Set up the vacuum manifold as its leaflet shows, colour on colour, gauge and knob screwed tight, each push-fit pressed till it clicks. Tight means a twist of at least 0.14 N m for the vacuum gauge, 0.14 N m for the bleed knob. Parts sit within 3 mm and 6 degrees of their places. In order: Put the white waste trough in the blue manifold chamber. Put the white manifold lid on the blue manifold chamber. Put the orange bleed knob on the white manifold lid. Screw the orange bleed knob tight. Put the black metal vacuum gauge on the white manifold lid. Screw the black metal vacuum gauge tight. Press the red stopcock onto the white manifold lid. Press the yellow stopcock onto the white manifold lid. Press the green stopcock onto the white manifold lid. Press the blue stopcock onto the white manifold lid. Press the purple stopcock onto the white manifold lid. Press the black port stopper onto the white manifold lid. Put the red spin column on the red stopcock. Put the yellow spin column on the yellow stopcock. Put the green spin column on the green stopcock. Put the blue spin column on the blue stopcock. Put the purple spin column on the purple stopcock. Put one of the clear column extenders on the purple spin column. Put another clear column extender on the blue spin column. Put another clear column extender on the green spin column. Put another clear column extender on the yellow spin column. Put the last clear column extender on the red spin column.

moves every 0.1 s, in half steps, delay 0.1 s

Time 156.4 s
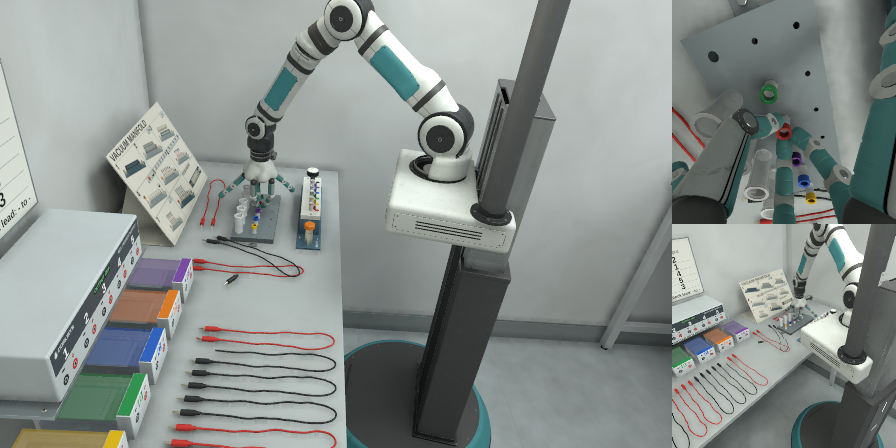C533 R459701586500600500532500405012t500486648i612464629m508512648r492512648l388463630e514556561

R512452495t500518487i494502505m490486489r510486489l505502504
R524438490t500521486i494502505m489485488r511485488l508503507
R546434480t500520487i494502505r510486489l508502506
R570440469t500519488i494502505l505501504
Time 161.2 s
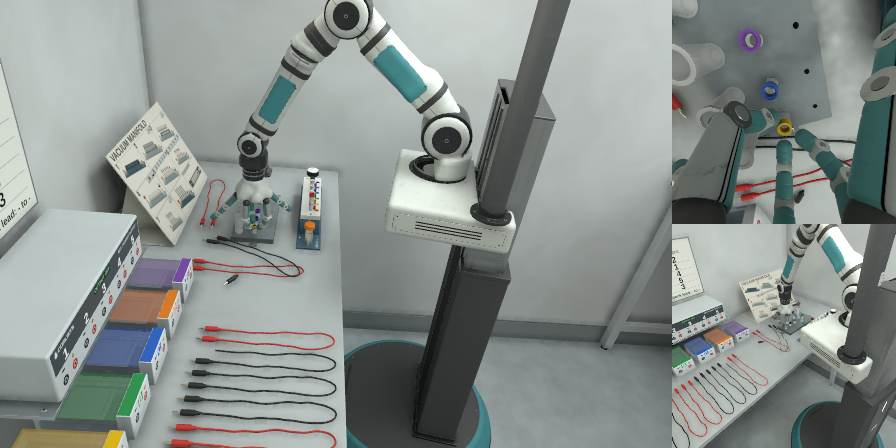C533 R459701553501600501532500405025t500480647i612463630m512517647r488517646l391465632e512552544

hold
hold
R501502502t500502500m499498500r500499500
R501506502t500505500m497495500r502496500
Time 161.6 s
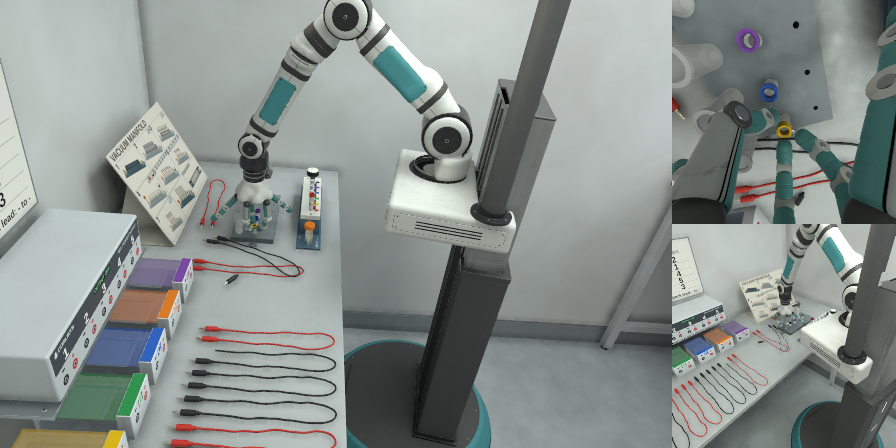C533 R459701553500600501532500405025t500480647i613464629m512517647r488517646l391465632e512552544

Rt500505500
Rt500505500m497495500r503496500
R504496501t500505500m497495500r503496500
R504494501t500505500m497495500r503496500
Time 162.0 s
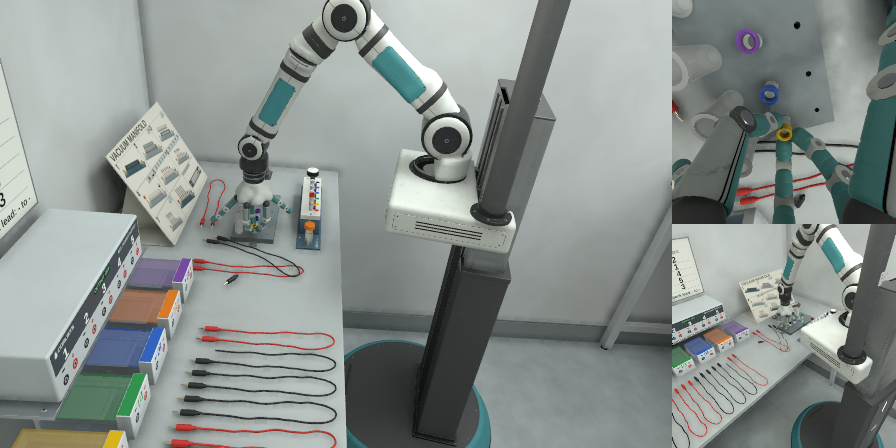C533 R459702553500600501532500405014t500485647i613464629m509512647r491513647l391465632e512553544

R502486501t500500499m499499499r503496500
R503478503t500508495i498500502m495493495r504495496l498499498
R514466508499502502500t500517489i495501505m491487490r508489491l501500500
R528456517499506502500t500520488i494502505m489485489r509488490l504501503
